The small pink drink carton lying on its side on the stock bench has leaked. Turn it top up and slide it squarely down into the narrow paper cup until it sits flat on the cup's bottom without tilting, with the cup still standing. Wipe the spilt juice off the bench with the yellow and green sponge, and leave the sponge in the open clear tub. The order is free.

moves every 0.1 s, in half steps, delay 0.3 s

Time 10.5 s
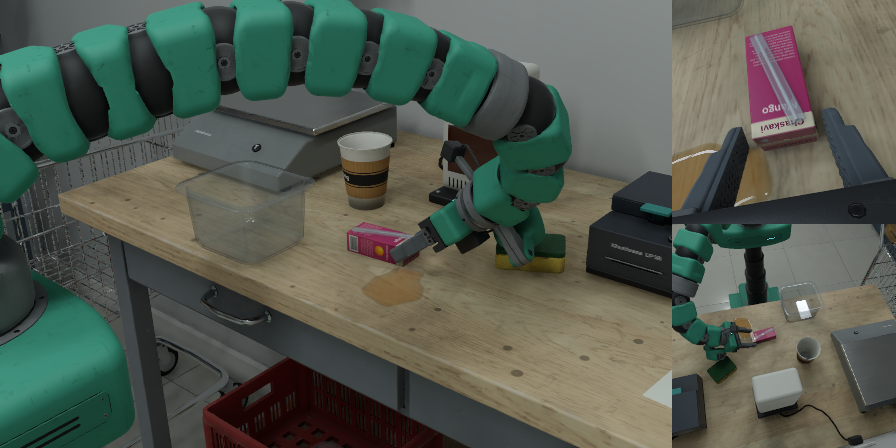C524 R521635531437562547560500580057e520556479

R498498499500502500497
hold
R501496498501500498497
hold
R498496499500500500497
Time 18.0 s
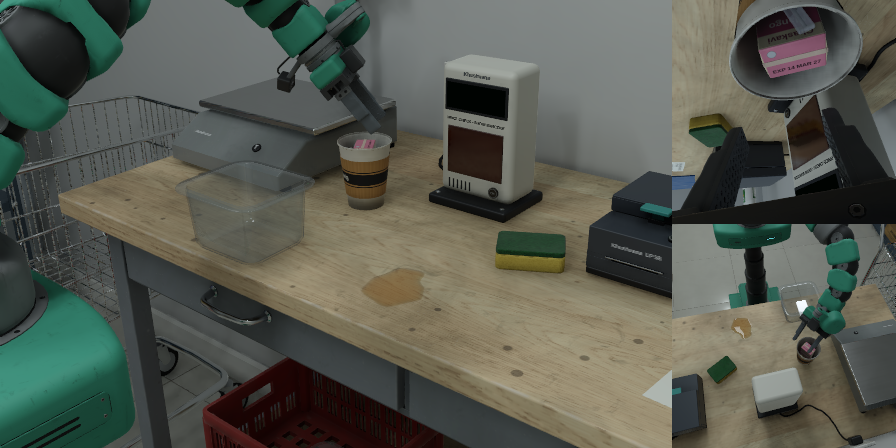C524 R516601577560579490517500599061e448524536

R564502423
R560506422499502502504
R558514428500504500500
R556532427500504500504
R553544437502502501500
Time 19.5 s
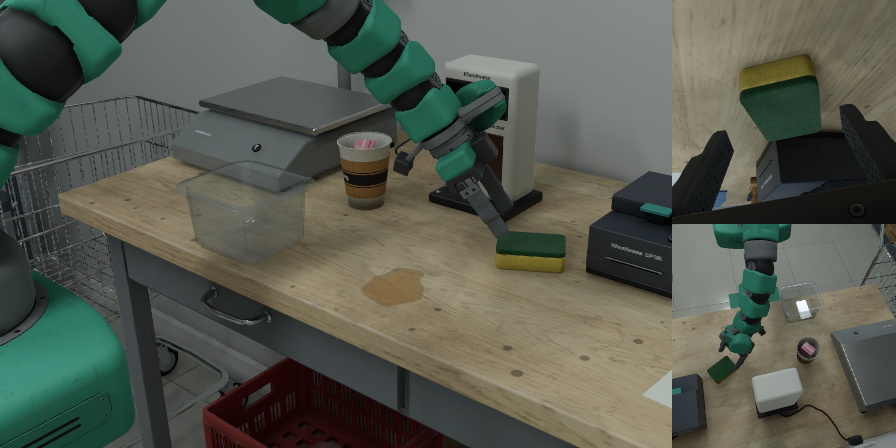C524 R555623529556582486524500597082e478530515

R516512497498500493500
R530526492497500489500
R536536490496500486500
R538536491497500484500
R533528494498498485500
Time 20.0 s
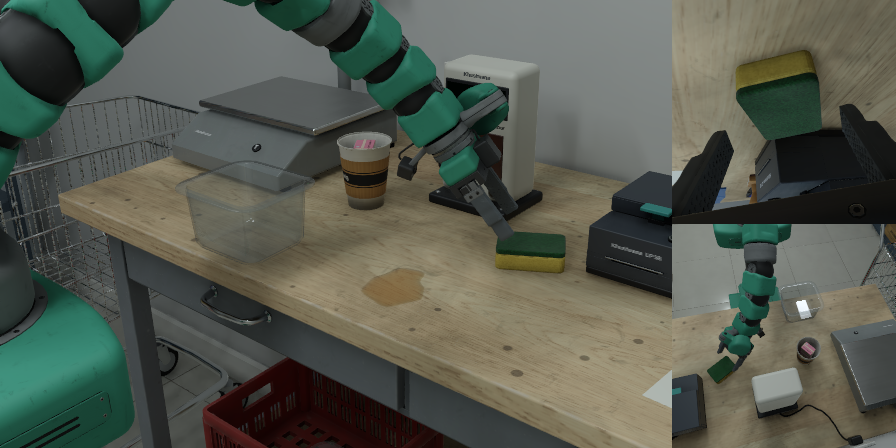C524 R559626528559579485524500597082e480535513

R525520493499498489500
R513508498
R503500499501500498500
hold
R499496497501500498464
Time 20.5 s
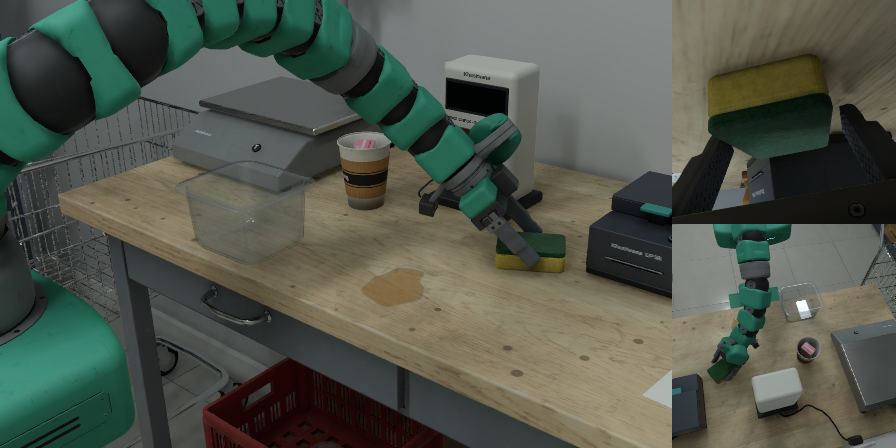C524 R567634526567572483524500597082e485548509

hold
hold
hold
hold
hold
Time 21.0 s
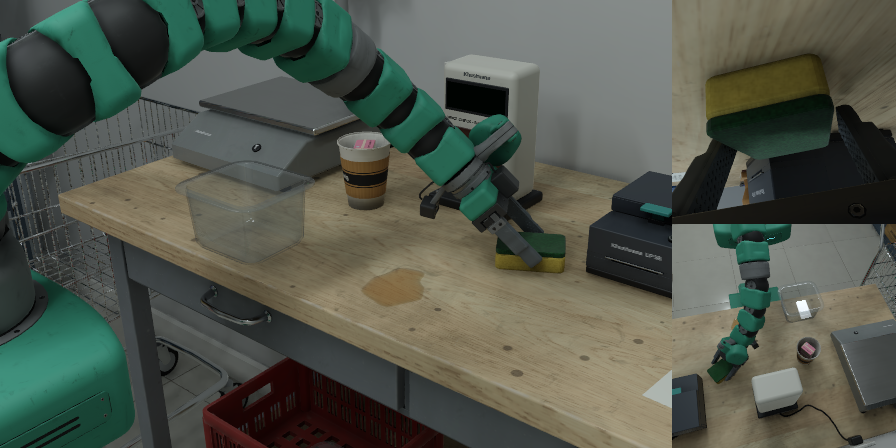C524 R567634526568572483524500597048e484548509

hold
hold
R488482498499494502500
R473466498499488502500
R462464501500480500500
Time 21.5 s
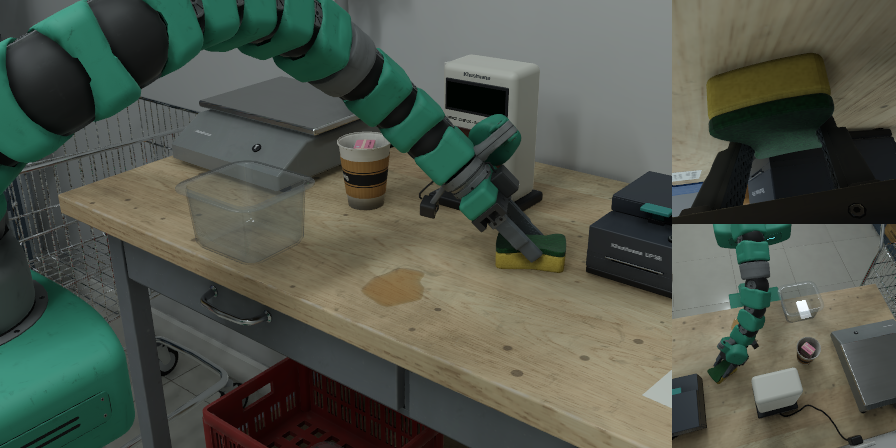C524 R566634526568572483524500597047e484548509

R455480497500474500500
R453490498500468500500
R453494498500464500500
R450500499499464502500
R448498500499464502500
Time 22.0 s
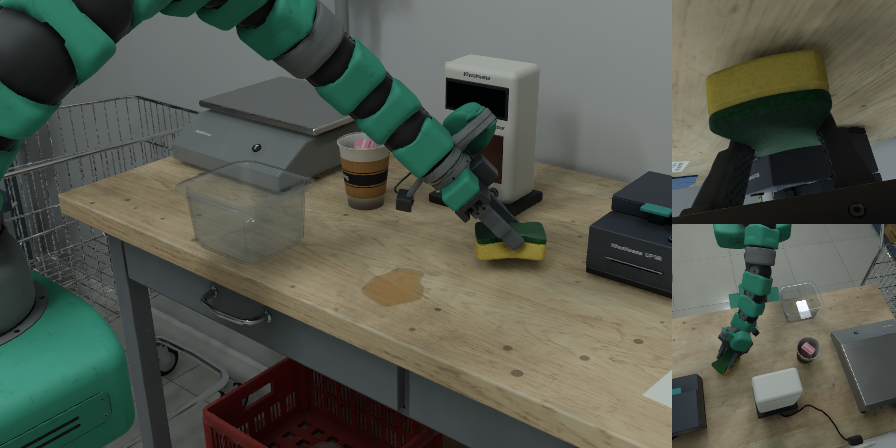C524 R558628526570572496506500600047e473539512

R448500500499464502500
R448500499499464502500
R448500500499464502500
R446502500499464502500
R446502498499464502500
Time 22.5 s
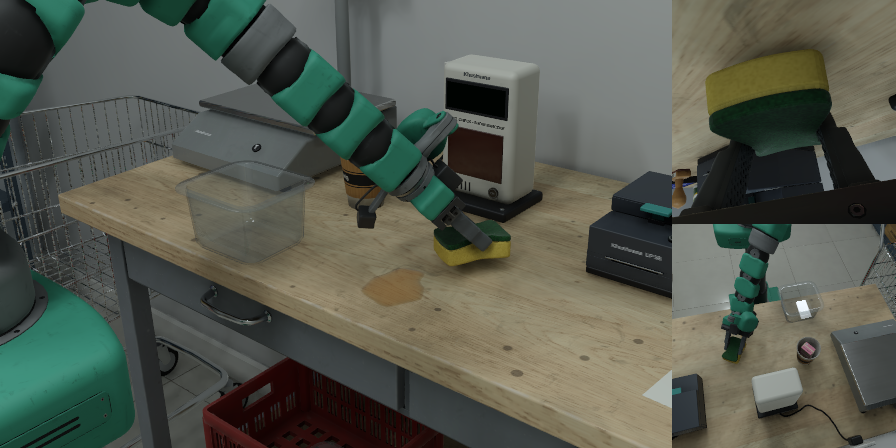C524 R542628526566571522468500595047e455539513

R446500500501462503500
R446500500501462503500
R444502499499462502500
R442502503499462502500
R444504499499462502500
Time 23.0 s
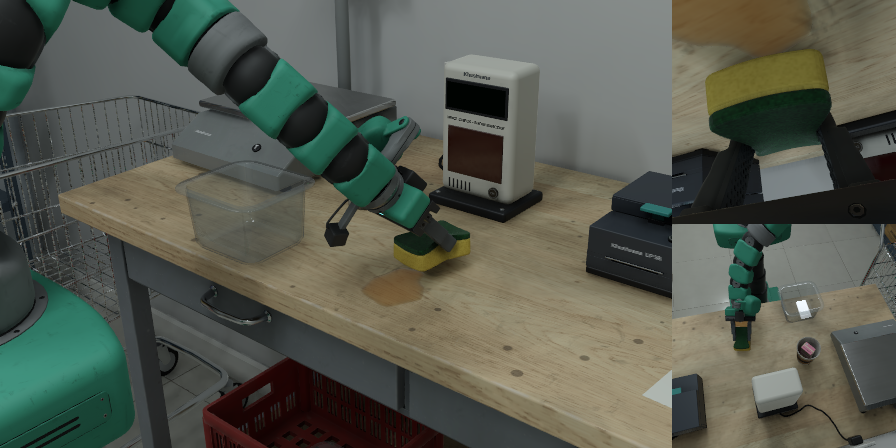C524 R528628525555571543438500578047e449541511

R444502499501462503500
R442502499501462504500e573440462
R442502497499462502500e576434459
R441500501501460503500e556460463
R452500500501468503500e529488475
